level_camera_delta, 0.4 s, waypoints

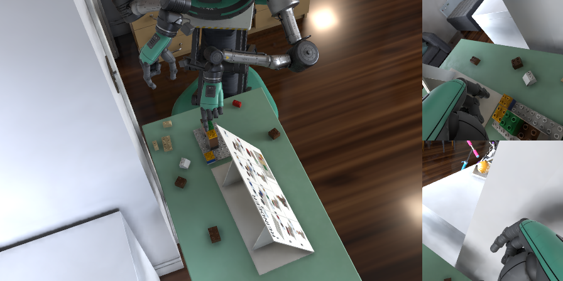R -225 1061 879, 13 97 -23, -88 0 -48, 29, tips 15 16 124, 15 77 125, 7 44 74, -10 40 66, -21 39 59. L -123 1397 988, 0 100 0, 15 0 99, 72, tips 15 12 123, 15 -105 124, 6 -43 74, -10 -40 66, -21 -38 61. Base. Camera 1546, -7 84 53, 100 8 0

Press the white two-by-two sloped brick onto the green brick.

R500500500500500500499t500500500i500501500m500500500r500500500l500500499 L481507480499502496478t500486501i500519502m500500500r500500500l500499499 B500500500
